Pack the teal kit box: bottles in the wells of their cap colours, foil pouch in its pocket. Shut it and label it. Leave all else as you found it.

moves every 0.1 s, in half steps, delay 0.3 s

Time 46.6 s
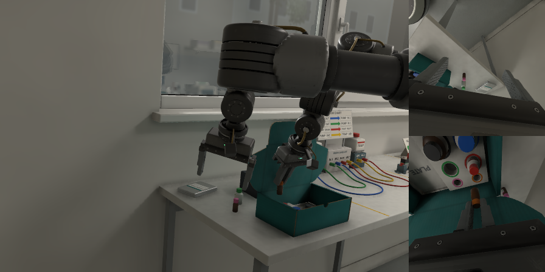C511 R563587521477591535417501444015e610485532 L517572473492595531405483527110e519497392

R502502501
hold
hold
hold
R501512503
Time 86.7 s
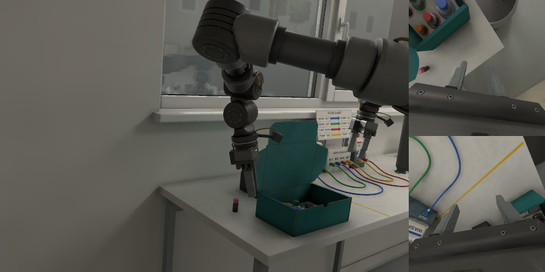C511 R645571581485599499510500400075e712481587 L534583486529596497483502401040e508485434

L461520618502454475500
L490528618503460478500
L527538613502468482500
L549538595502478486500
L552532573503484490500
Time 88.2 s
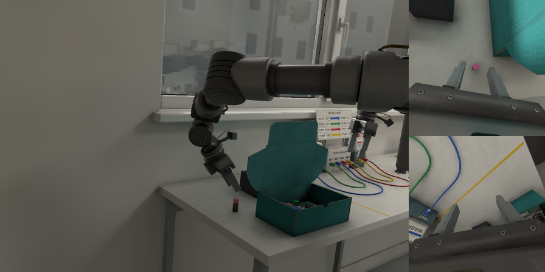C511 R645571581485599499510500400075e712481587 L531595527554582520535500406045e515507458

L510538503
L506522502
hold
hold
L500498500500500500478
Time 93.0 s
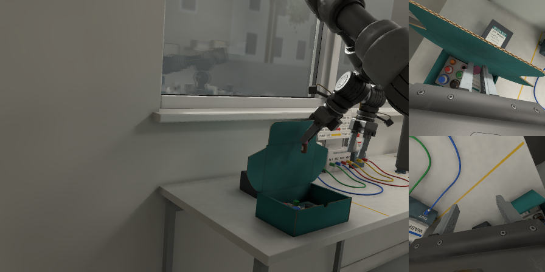C511 R645571581485599499510500400075e712481587 L581556532455582536563500578015e575454494

L478590491500484500500
L487582494500490500500
L495572496
L498558499
L500534500
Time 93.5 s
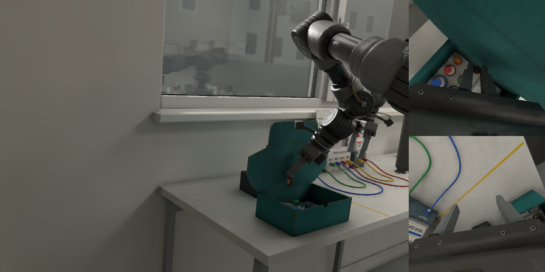C511 R645571581485599499510500400075e712481587 L573582529449582526546500589015e573477504

hold
hold
hold
hold
L501512498
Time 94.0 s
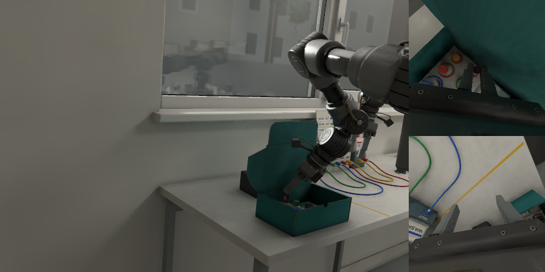C511 R645571581485599499510500400075e712481587 L572594529449582526545500590015e573488507

L501524498501500503500e501530504
L503530499e492548504
L501530498e489542501
L501528498e490534499
L501528498e499530502
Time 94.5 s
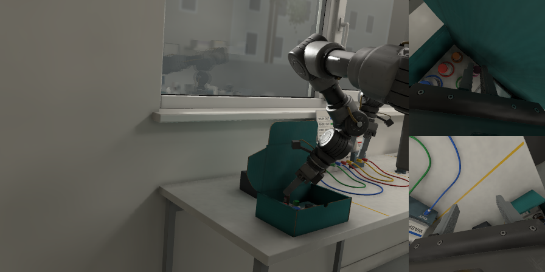C511 R645571581485599499510500400075e712481587 L572596529448582526545500590015e573491507

L500516500e500514500
hold
hold
hold
hold
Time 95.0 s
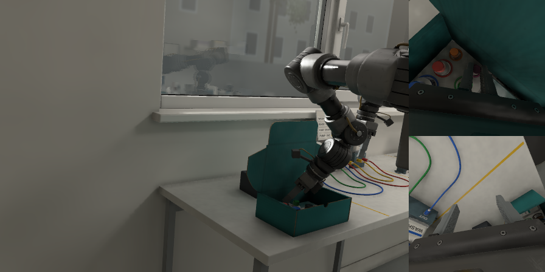C511 R645572581485599499510500400075e712482586 L572603529448581526545500590015e572499507

hold
L500498500500500500513
hold
hold
hold
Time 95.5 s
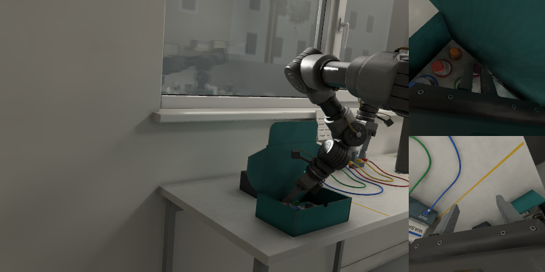C511 R645571581485599499510500400075e713482586 L572603529448581526545500590015e572499507

R498500499500498500492 L501496498
R491496495501488498500 L508478496
R480494491501476498484 L513456493
R469490486505456497500 L519432493498506499500
R466488483509438499496 L519416491499512497503
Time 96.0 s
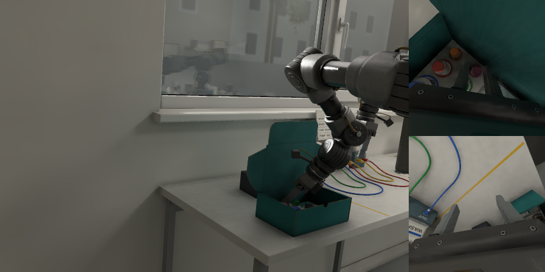C511 R645572581485599498511500401075e712482586 L573602528448581526545500590028e572499507

R465486485513424500500 L518406497495530496500
R467486485513418500497e460478494 L514406502493544496500
R471486487515416500500e463474490 L510410507492554493500
R475488488515416500500e469474490 L508414507492558493500
R478490489515416500500 L505420504492560493500
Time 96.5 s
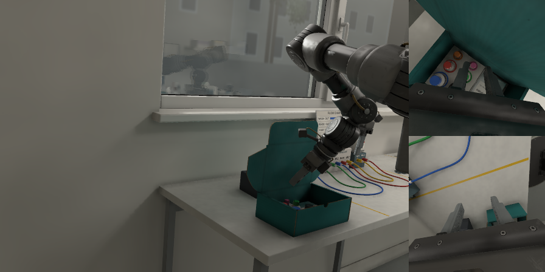C511 R638569578488599498555505417053e704479586 L577584527453583531556501583031e571484505

R478490491514416502497 L504424501492558493503
R480490491516416503500 L499430497489558494500e408454412
R478490491516416503500 L494436492489560494500e410466406
R478490489516416501500 L486446483489560496500
R478490489515416500496 L478454476489560496500
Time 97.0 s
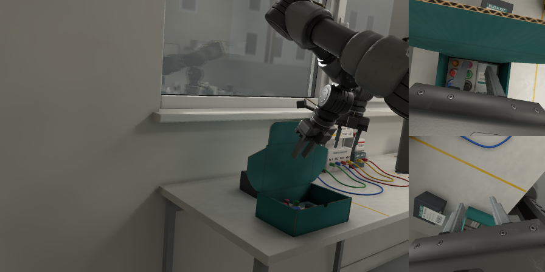C511 R631566576487599501596513475050e697474584 L579563528476587542589502546034e552465489

R478490489515416500500e488484492 L472464470488560498500
R480490491514416502500e488486492 L467470466489560501504
R480490490514416502500e490486493 L460478460489560503500
R476488488514416502497e487486494 L457484457489558503504
R475490486514416502500e487488494 L451492455489560503500
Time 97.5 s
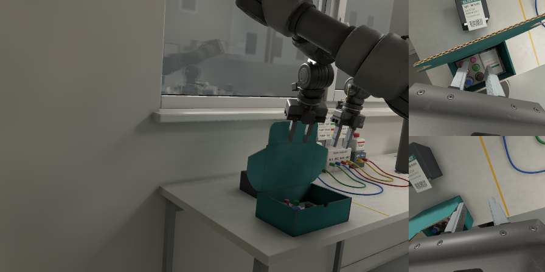C511 R626564573484599504588512546046e692471582 L574551523499592539600502497034e531461466

R473488485513416504500e488488492 L444496459489560503500
R472488483511414504500 L433504466489560501500
R469486480511416506500 L426510475491558501500
R467484477508414507500 L414524492496554501500
R466484475506416508497 L412534508500546500500e488524492
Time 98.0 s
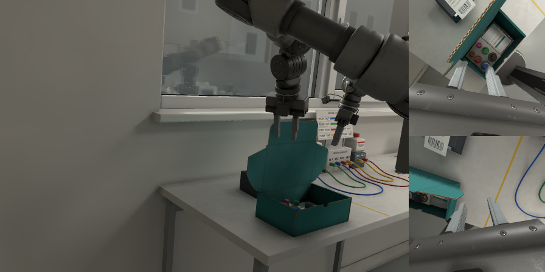C511 R619561570479598501529505596043e689467580 L560548512516595525583501445039e518464444

R467484473501418509500 L424534514500534500500
R469484471499424510500e485494493 L443526513502524501500
R476486476498440508500 L470514507502514501500
R485490483498458506500
R493496489499478502500
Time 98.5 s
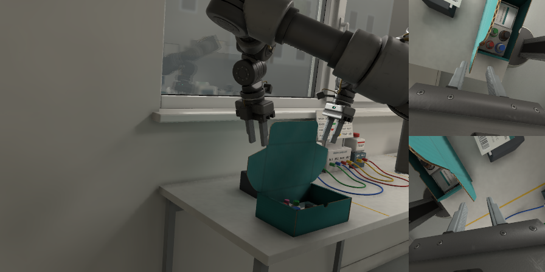C511 R612558564476597491466501594040e686466579 L543555513523596517560499420039e515469441

R497498495499492502500
hold
hold
R497520497501500503497 L507520504503500503497
R492540491505500504485 L513540506505500504486
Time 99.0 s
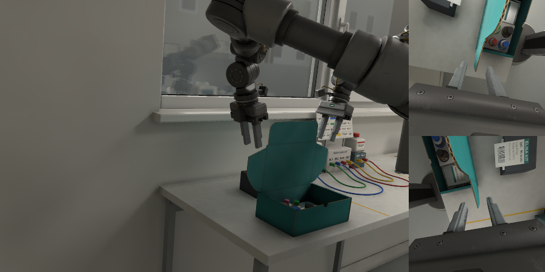C511 R609556561476596483443500582040e684465578 L540556513524596517557500418039e515470442

R489556488 L517554507
R488554490502502501483 L514552509502498501483
R490544493500512500500 L511544506502488501500
R491530495499524502500 L509532505503476499500
R495516494499540502500 L506516502503460499500
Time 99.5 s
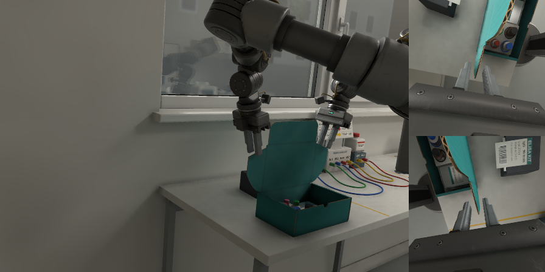C511 R607565559474596485443497582014e680471580 L543565515522596519557503418014e514476444

R499506496499554502500e496498499 L504506499501448498500
R504500493499560502500 L506498494501440498500
R506500487499562502500 L509498490503438499500
R507500483499560502500 L512500487503438499500e503492499
R506500481499560502500 L516500488503438499500
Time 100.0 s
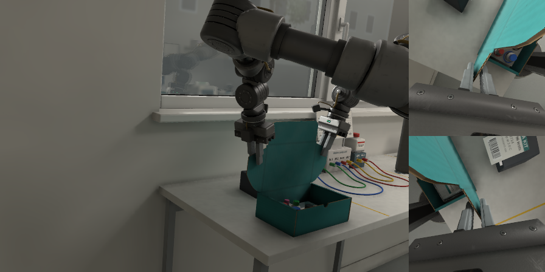C511 R606569558470595493470497595014e679474581 L544569515517595526579503438014e512480444

R504498480499562502497 L518500491501438498500
R502498480499562502508 L519500493501438496500
R498500480499562504500 L518500495501440496500
R495500482499562504500 L520500496503438499500
R494500479499562502500e437480461 L521500498503438499500
